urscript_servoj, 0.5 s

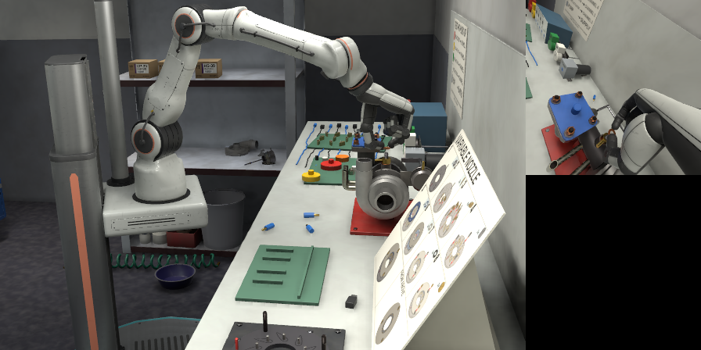R joints 40 20 85 22 60 -83, 636 -322 1009, 6 1 -100, 99 15 6, 3, tips 25 49 154, 25 83 157, 9 63 92, -14 60 82, -31 59 74. Torso joints 427. Base. Camera 27 -1835 1450, 17 94 -30, 98 -19 -3
servoj([0.7000, 0.3520, 1.4910, 0.3810, 1.0553, -1.4468])
rq_move(250)
set_thumb([0.025, 0.049, 0.154])
set_index([0.025, 0.083, 0.157])
set_middle([0.009, 0.063, 0.092])
set_ring([-0.014, 0.060, 0.082])
set_little([-0.031, 0.059, 0.074])
set_torso([0.427])
set_base([0.000, 0.000, 0.0000])

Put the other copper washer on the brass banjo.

servoj([0.7020, 0.3519, 1.4964, 0.3859, 1.0516, -1.4519])
rq_move(254)
set_thumb([0.025, 0.052, 0.153])
set_index([0.026, 0.079, 0.155])
set_ring([-0.015, 0.060, 0.082])
set_little([-0.030, 0.058, 0.074])
set_base([0.000, 0.000, -0.0001])
